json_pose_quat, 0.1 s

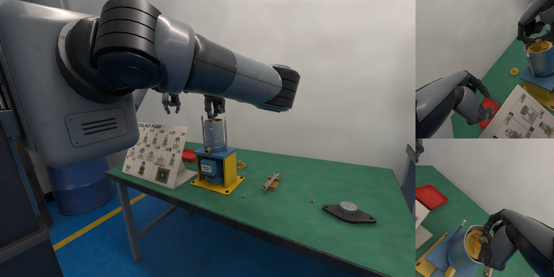R 574 10 307, -1 0 -100, 99 12 -1, 4, tips 17 32 107, 25 61 109, 6 44 69, -13 40 62. L 553 253 340, 1 1 -100, -97 26 0, 12, tips 17 -27 124, 25 -66 125, 6 -44 75, -13 -40 66. Base. Camera -95 -498 456, 74 61 -27, 62 -78 -8
{"right": {"position": [0.574, 0.010, 0.307], "rotation": [0.004, -0.663, -0.749, 0.004], "gripper": 0.004, "thumb": [0.017, 0.032, 0.107], "index": [0.025, 0.061, 0.109], "middle": [0.006, 0.044, 0.069], "ring": [-0.013, 0.040, 0.062]}, "left": {"position": [0.553, 0.253, 0.340], "rotation": [0.006, -0.608, 0.794, 0.003], "gripper": 0.012, "thumb": [0.017, -0.027, 0.124], "index": [0.025, -0.066, 0.125], "middle": [0.006, -0.044, 0.075], "ring": [-0.013, -0.040, 0.066]}, "base": [0.000, 0.000, 0.000]}

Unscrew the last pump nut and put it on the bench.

{"right": {"position": [0.573, 0.010, 0.307], "rotation": [-0.003, -0.826, -0.564, 0.003], "gripper": 0.000, "thumb": [0.017, 0.037, 0.107], "index": [0.024, 0.056, 0.109], "middle": [0.006, 0.044, 0.075], "ring": [-0.013, 0.040, 0.066]}, "left": {"position": [0.553, 0.254, 0.340], "rotation": [0.005, -0.608, 0.794, 0.003], "gripper": 0.011, "thumb": [0.017, -0.027, 0.123], "middle": [0.006, -0.044, 0.074]}}
